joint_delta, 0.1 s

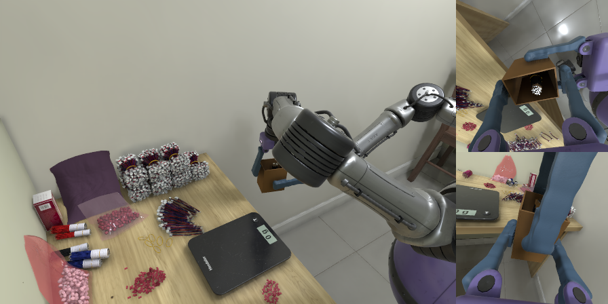R joints 98 -15 -119 79 -29 -25 -40, 462 319 61, 33 93 -17, 94 -34 0, 51. L joints -36 133 34 104 121 -73 17, 464 331 97, 0 0 -100, -31 -95 0, 92. Torso joints 25. Camera -54 796 649, 70 -41 -59, -50 -87 2

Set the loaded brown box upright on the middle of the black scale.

R500500500500500500500498 L500500500500500500500488
